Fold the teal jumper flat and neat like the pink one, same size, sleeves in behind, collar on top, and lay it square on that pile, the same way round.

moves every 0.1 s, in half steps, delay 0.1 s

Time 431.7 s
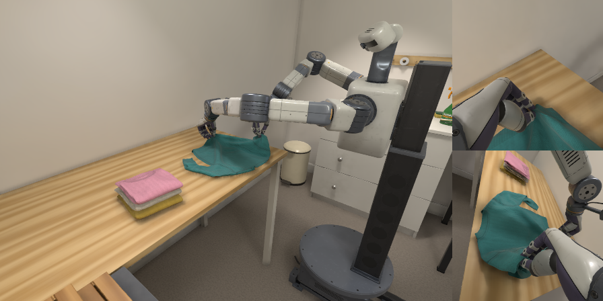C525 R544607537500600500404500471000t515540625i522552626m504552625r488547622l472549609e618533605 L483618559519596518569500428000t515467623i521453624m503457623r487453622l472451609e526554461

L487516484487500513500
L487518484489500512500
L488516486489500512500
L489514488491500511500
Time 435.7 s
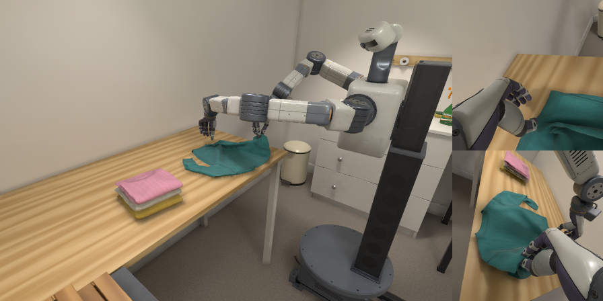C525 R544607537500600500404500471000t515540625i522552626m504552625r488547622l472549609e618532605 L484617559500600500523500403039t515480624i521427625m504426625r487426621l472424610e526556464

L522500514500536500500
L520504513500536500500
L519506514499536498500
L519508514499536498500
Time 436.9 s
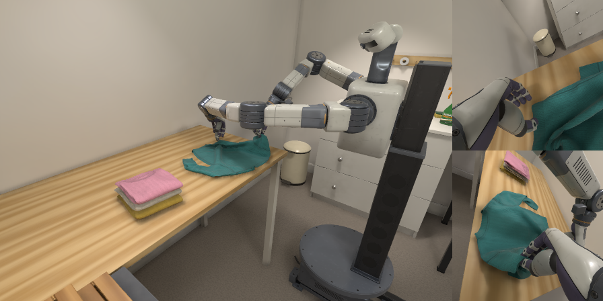C525 R544607537500600500404500471000t515540625i522552626m504552625r488547622l472549609e618533605 L494621565500600500464500407039t515480624i521427625m504426625r487426621l472424610e527565477

hold
L501502502
L505512511
L510522522
L509524521
L506522513
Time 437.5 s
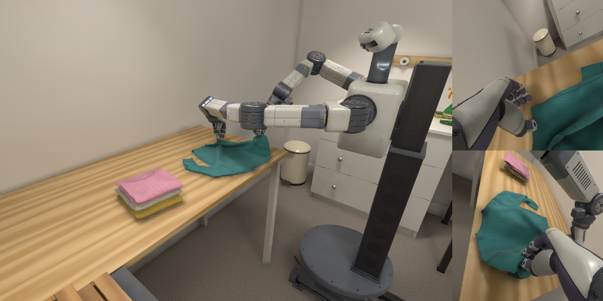C525 R544607537500600500404500471000t515540625i522552626m504552625r488547622l472549609e618533605 L495625568500600500464500407039t515480624i521427625m504426625r487426621l472424610e527567480

L503518505
L500512500
Lt500499501
Lt500499501
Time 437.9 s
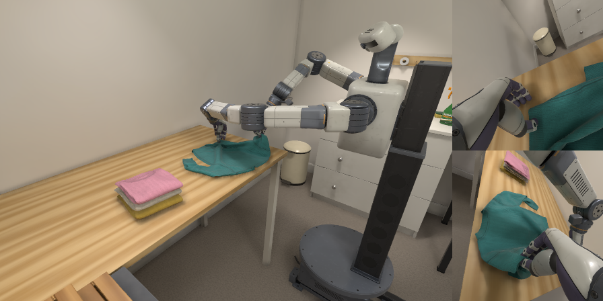C525 R544607537500600500404500471000t515540625i522552626m504552625r488547622l472549609e618533605 L496627569500600500464500407039t515481624i521427625m504426625r487426621l472424610e528568481

hold
L500510500500502500500t500498500
hold
hold
Lt500494500i500504501m500505500r500505500l500503500
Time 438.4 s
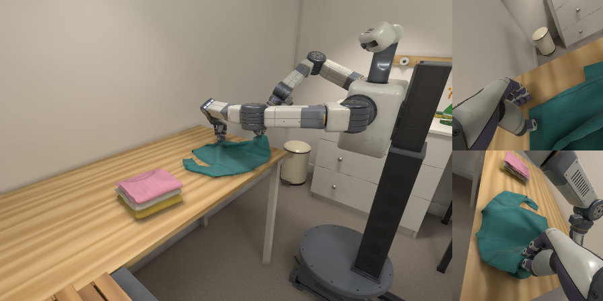C525 R544607537500600500404500471000t515540625i522552626m504552625r488547622l472549609e618533605 L496627569500600500463499407039t515481625i521427625m504426625r487426621l472424610e528568481

L499508498
Li500504500m500505500r500505500l500504500
L500508500t500494500i500506500m500505500r500505500l500504500
Lt500494500i500506500m500505500r500505500l500504500
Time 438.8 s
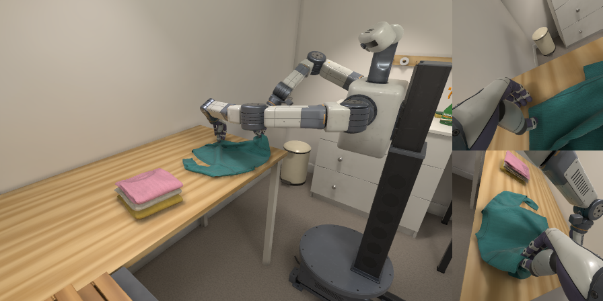C525 R544607537500600500404500471000t515540625i522552626m504552625r488547622l472549609e618533605 L496627569500600500463499407030t515477625i521432626m504433625r487432621l472429610e528568481

L500506500t500494500i500506500m500505500r500505500l500505500
Lt500493500i500506500m500505500r500505500l500506500
Lt500493500i500506500m500505500r500505500l500506500
Lt500493499i500506500m500505500r500505500l501506500
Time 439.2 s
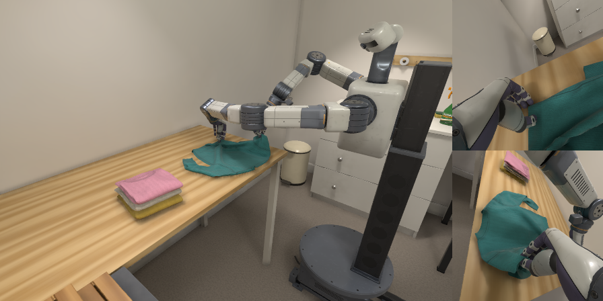C525 R544607537500600500404500471000t515540625i522552626m504552625r488547622l472549609e618533605 L496626569500600500463500407017t515472625i521440626m504439625r487439622l472435610e528568481

Lt500492499i500507500m500505500r500505500l501506500
Lt501493500i500507500m500505500r500505500l500506500
Lt501494500i500507499m500506500r500505500l500506499
Lt501494500i500508498m500506500r500505500l500506499
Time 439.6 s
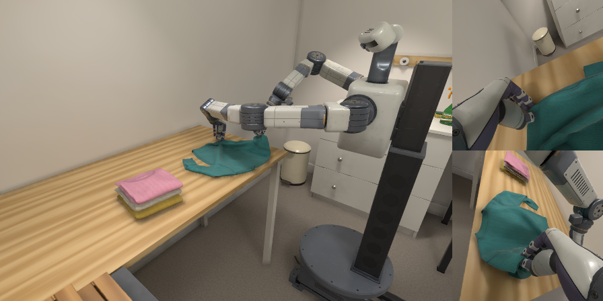C525 R544607537500600500404500471000t515540625i522552626m504552625r488547622l472549609e618533605 L496626569500600500463500407004t514466625i522448626m504446626r487445622l472443609e528568481

Lt501492499m500506499r500505500l500506500
Lt500497499m500506500r500505500
Lt502483495i498508497m501505498r500505500l500504500
L500508500t503469487i497516493m501508495
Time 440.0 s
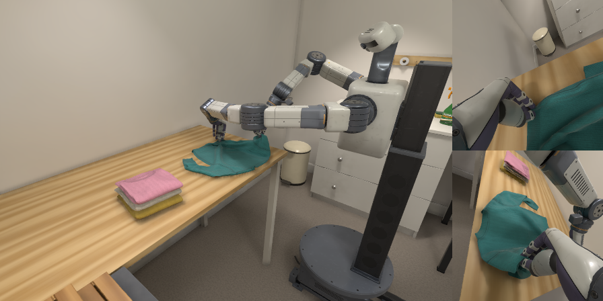C525 R544607537500600500404500471000t515540625i522552626m504552625r488547622l472549609e618533605 L496626569500600500463500407000t515465626i522450626m504451626r487451622l472449609e528568481

Lt505459480i497521490m501510494
hold
hold
Li497522489
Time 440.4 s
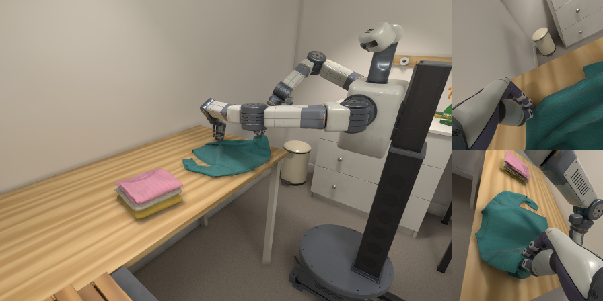C525 R544607537500600500404500471000t515540625i522552626m504552625r488547622l472549609e618533605 L496627569500600500463500407000t514460625i522449626m502453624r487453622l472451609e528568481

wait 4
L500508500
hold
hold
hold
L500506500
hold
hold
L501496504499502498500
L501488509499504498500
L502484513502506499500
